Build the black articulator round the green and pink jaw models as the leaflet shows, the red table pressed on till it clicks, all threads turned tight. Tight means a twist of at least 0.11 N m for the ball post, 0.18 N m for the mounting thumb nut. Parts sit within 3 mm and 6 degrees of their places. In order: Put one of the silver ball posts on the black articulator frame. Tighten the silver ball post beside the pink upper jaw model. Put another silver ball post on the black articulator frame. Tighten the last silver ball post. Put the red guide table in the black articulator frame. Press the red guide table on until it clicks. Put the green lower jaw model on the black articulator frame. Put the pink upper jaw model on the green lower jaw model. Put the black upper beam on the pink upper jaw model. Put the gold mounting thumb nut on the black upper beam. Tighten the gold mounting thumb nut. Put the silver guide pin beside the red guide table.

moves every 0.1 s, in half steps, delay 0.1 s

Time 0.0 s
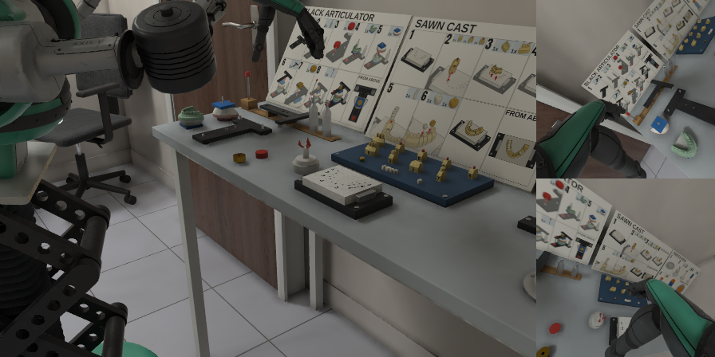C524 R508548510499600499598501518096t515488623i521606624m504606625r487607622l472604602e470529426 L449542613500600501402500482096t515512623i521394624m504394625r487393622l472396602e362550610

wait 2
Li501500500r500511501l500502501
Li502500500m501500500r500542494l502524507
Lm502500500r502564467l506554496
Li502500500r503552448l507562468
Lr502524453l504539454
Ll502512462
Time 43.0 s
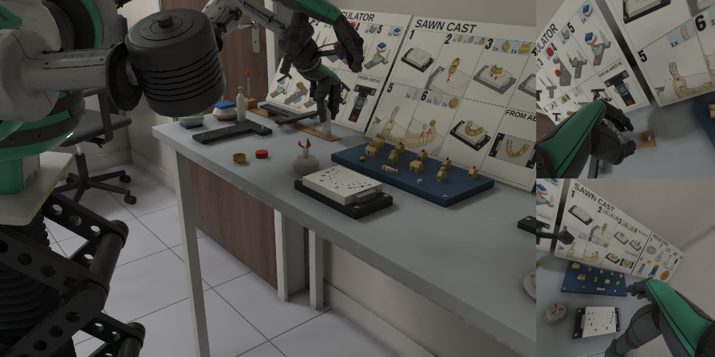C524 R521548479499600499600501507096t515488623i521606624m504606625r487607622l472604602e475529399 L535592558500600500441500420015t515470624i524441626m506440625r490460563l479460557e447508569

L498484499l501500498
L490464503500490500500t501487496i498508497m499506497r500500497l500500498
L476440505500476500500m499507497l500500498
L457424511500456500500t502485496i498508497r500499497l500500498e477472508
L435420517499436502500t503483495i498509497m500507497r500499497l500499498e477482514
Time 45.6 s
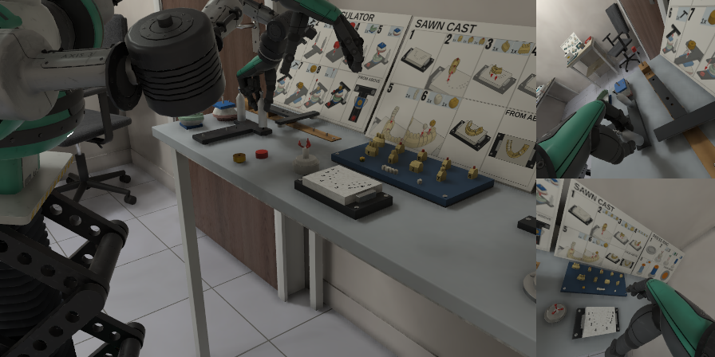C524 R521548479499600499600501507096t515488623i521606624m504606625r487607622l472604602e474529399 L496588569501600500566499425014t515470624i524442626m506440626r490457556l478458551e439508577

L498504499
L498506499
L500504500
L500506500
L500498500
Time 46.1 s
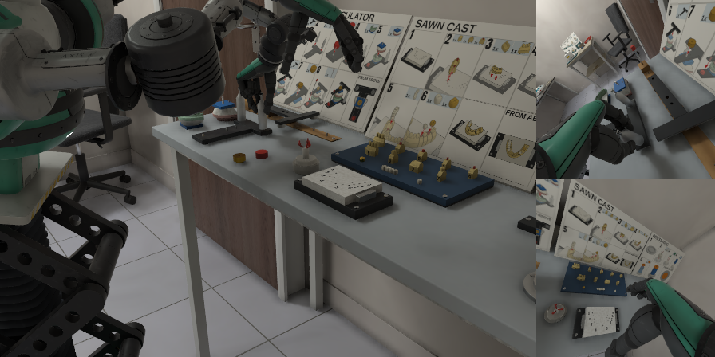C524 R521548479499600499600501507096t515488623i521606624m504606625r487607622l472604602e474529399 L496589569501600500566499425014t515470624i524442626m506440626r490457556l478458551e439508577

hold
hold
hold
hold
hold
L501500498500516500500t503484495i498509497
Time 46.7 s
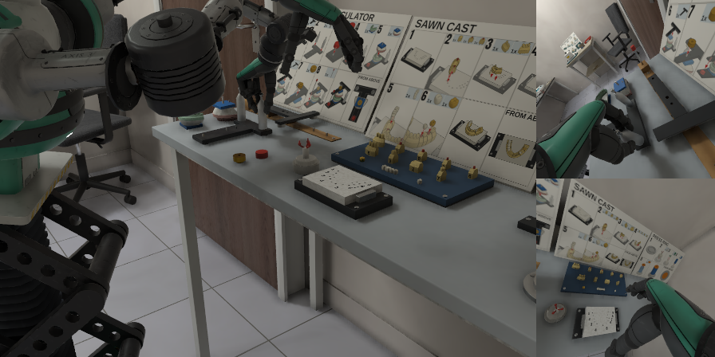C524 R521548479499600499600501507096t515488623i521606624m504606625r487607622l472604602e474529399 L496589569501600499566499425014t515470624i524442626m506440626r490457556l478458551e439508577

L501500498500536500500t503485495m500507496
L501500498498570499500t502486496i498508497m500507497
L501500498499598497500t502487496m500506497
L501500498499616497500
L503500499499620497500t501488496
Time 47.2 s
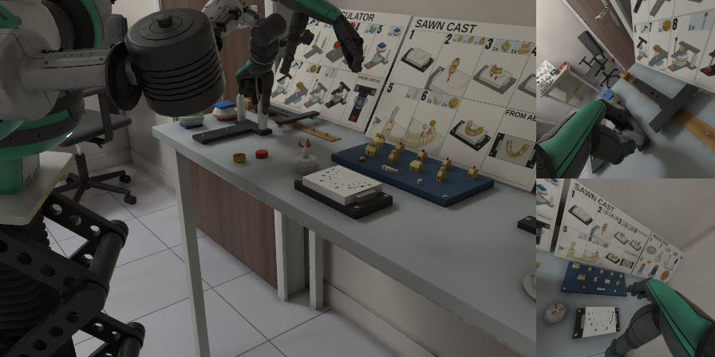C524 R521548479499600499600501507096t515488623i521606624m504606625r487607622l472604602e474529399 L496589569501600499518499402014t516470624i524441626m507440625r490457556l478458551e429506583

L503500497498620499500t501488497
L502500494499618497500
L503498493499614497500i498508498
L503498493499608497500m499506498
L502498494499604497500
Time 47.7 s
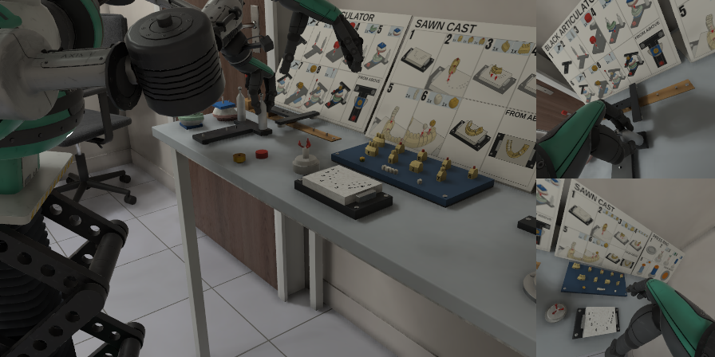C524 R521548479499600499600501507096t515488623i521606624m504606625r487607622l472604602e474529399 L496589569498600499425498434015t515470624i524441626m507440625r490457556l478458551e403523596

L502498494500600496500e421640503
L502498496500600496500
L500498500501600498500
L503498499501602498500
L501500498499602497500
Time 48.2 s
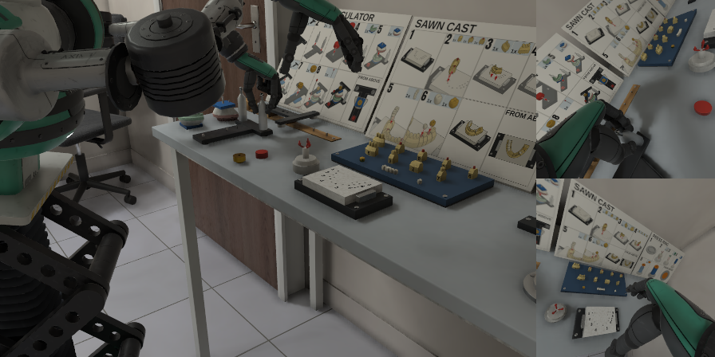C524 R521548479499600499600501507096t515488623i521606624m504606625r487607622l472604602e475529399 L496590569498600500401498515015t516471625i523442626m506441625r490457556l478458551e392543596

L498500499498600499500i499506497m500503498
L497500501500596500500
L498500504500592500500
L498498504501594498500
L498500504498604499500t499489496i498510497m500505498
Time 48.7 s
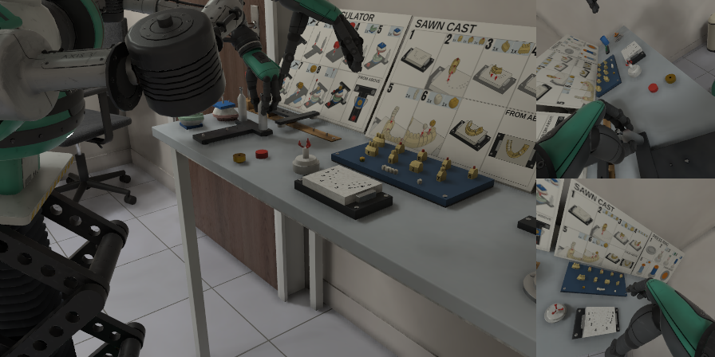C524 R521548479499600499600501507096t515488623i521606624m504606625r487607622l472604602e475529399 L496590569498600502446498584014t517469625i524440626m506440625r490457556l478458551e408519595

L498500504498614499500
L499500502498620499500
L497500501500622500500t498490497
L497500501502622501500
L497500501502618501500
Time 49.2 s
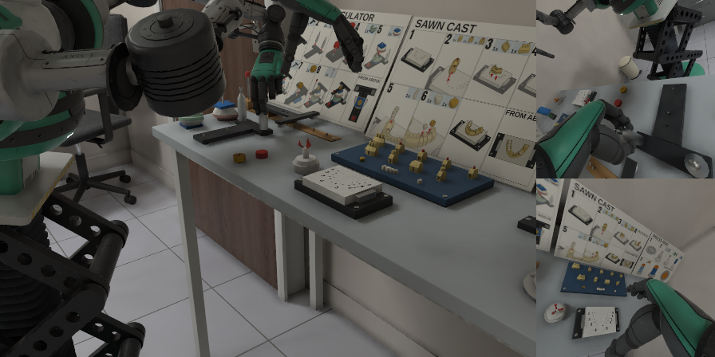C524 R521548479499600499600501507096t515488623i521606624m504606625r487607622l472604602e475529399 L496590569501600501542498591014t516469624i524440626m506440625r490457556l478458551e433515584

L497500501501600503500
L497500501501578503500
L497498501502546501500
L497498501502520501500
hold
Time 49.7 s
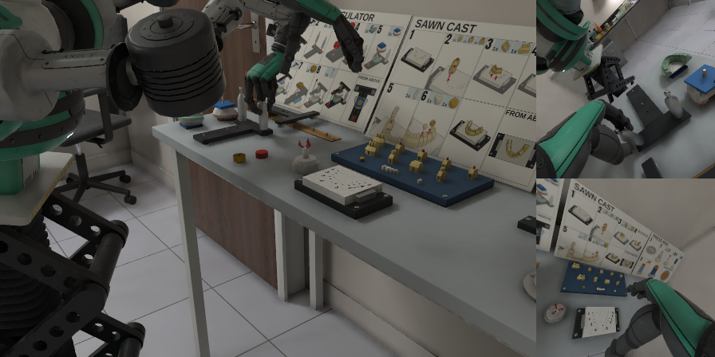C524 R521548479499600499600501507096t515488623i521606624m504606625r487607622l472604602e475529399 L496589568502600500589498545014t516470624i524441626m506440625r490457556l478458551e442514577

hold
Lt499488497i499508498
hold
hold
L497498501
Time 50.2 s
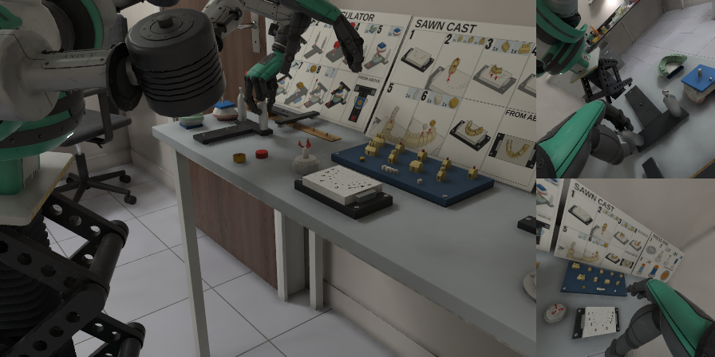C524 R521548479499600499600501507096t515488623i521606624m504606625r487607622l472604602e475529399 L496589569501600501589499545014t514470624i524441626m506440625r490457556l478458551e442514577

hold
hold
hold
L500500500499496502500t501494499i499503499m500502499
L502502501499490502500t501500500i500499500m500501500
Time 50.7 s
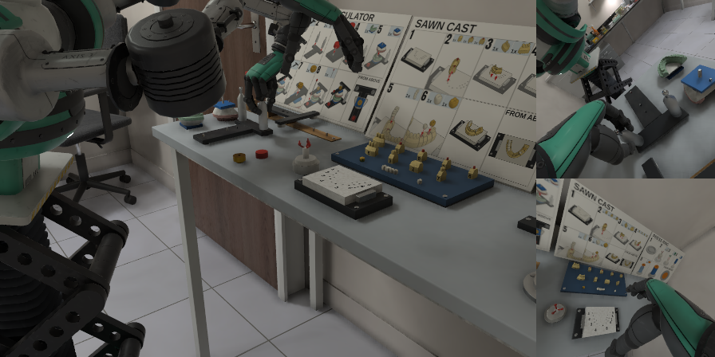C524 R521548479499600499600501507096t515488623i521606624m504606625r487607622l472604602e475529399 L496589569501600501589499545014t514470624i524442626m506440625r490457556l478458551e442514577

L502502501499474502500t500501500m500499500
L500500500499456502500t500502500i500499500m500499500
L500500500500426500500t500502500i500498500m500498500
L502500501500400500500t500503500i500497500m500497500e440500541
L500498500500386500500t501504500i500490499m500494499r500502504l500501502
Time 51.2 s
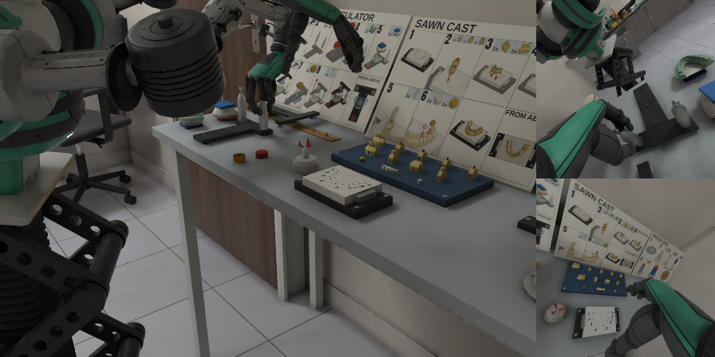C524 R521548479499600499600501507096t515488623i521606624m504606625r487607622l472604602e475529399 L496590569500600501565500576020t514473624i524439626m506437626r490457556l478458551e436515582

L501496498500384500500t501502500r500501503l501502505
L499498497500382500500t501500500i499494499m500497500r500502507l500501504
L499498497500384500500i500499500r500500504
L500498496499390497500i500502500r500500504l500500502e386534536
L500498496499398497500r500500502
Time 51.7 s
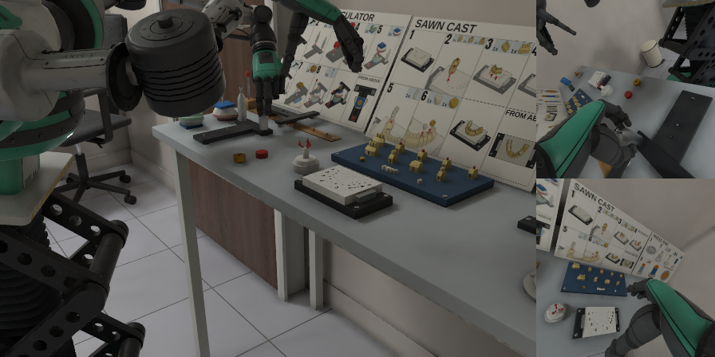C524 R521548479499600499600501507096t515488623i521606624m504606625r487607622l472604602e475529399 L496590569498600501469499595029t515475624i524431625m506432625r490459562l478460556e410519594

L500498494499406497500r500500502
L504498491500412500500r500500502l501500502e422630507
L505498493500412500500r500500502e448614494
L502498501502406501500r500501501
L499498502502398501500r500501501l500500501e476550490
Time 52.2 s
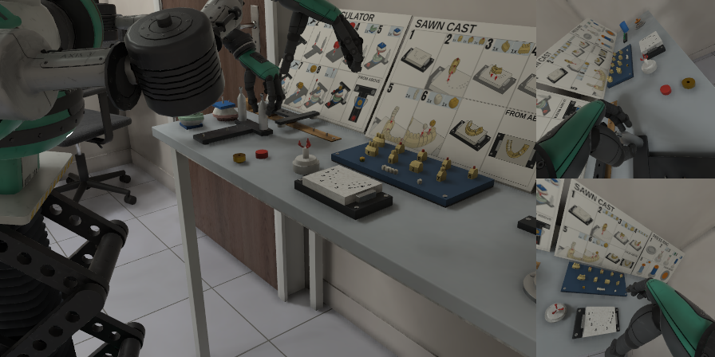C524 R521548479499600499600501507096t515488623i521606624m504606625r487607622l472604602e474529399 L496590568499600500410500543028t515475625i524432625m506432625r490459565l479460558e392544596

L500496500502398501500l500501501
L500498500502402501500
L500502500501408503500
L497502503501416503500
L495500507501422503500
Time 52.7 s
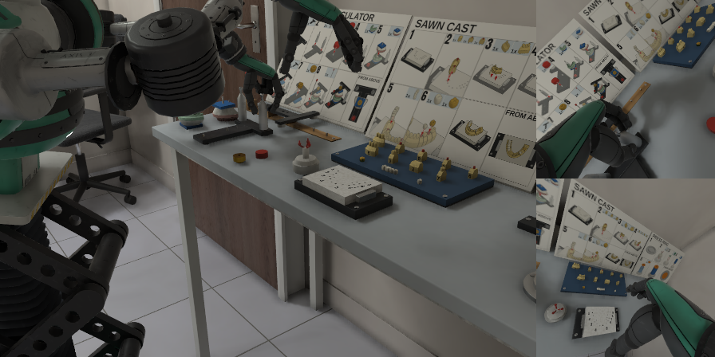C524 R521548479499600499600501507096t515488623i521606624m504606625r487607622l472604602e474529399 L496590568500600499405500468028t515475625i524432625m506432625r490460566l478461559e395539596

L496500505501424503500
L499500502501412503500
L500500500501396503500
L500500500501384503500
L500498500501382503500
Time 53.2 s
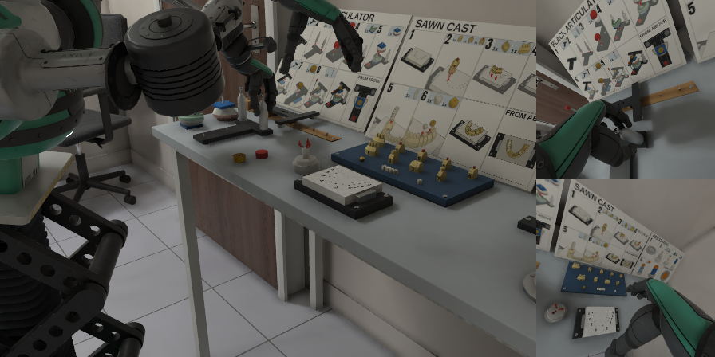C524 R521548479499600499600501507096t515488623i521606624m504606625r487607622l472604602e474529399 L496589569500600500462500407028t515475625i524432625m506432625r490460566l478461560e423505586

L500498500501382503500
L499498502501384503500
L499498502499398502500
L499498502499418502500
L499498502500452500500
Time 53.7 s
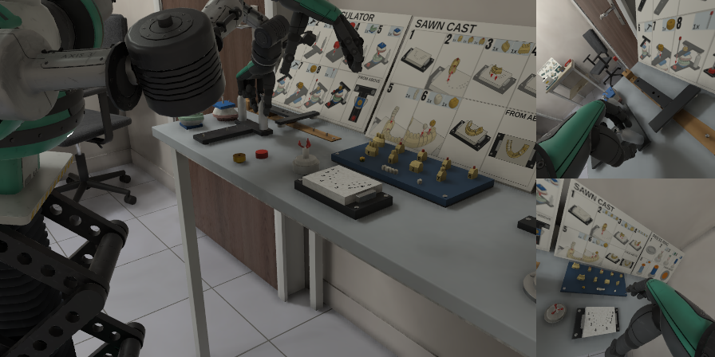C524 R521548479499600499600501507096t515488623i521606624m504606625r487607622l472604602e474529399 L496589568500600500554500416028t515475625i524432625m506432625r490460566l478461560e440505575

L500498500500480500500
hold
hold
hold
L499500502500502500500t500494500i500505500m501505500
L499500502500504500500
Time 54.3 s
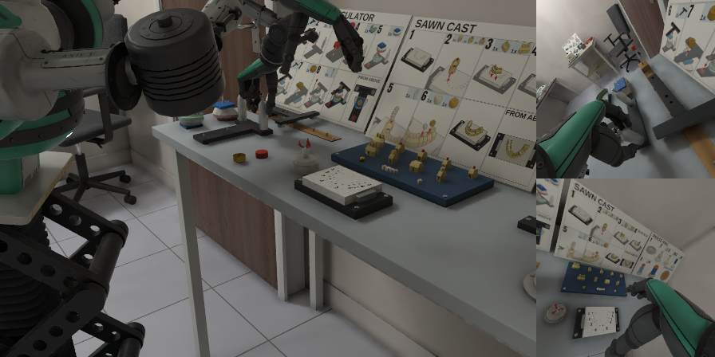C524 R521548479499600499600501507096t515488623i521606624m504606625r487607622l472604602e474529399 L496589568500600500566500425027t515475625i524432625m506432625r490460566l478461560e441506574

Li500505500m500505500
L500500500500502500500t501500500i500505500m500505500
L500500500500504500500i500505500m500505500
L500500500500506500500i500505500m500501500
L500500500500508500500t500495499i499501500m500501499
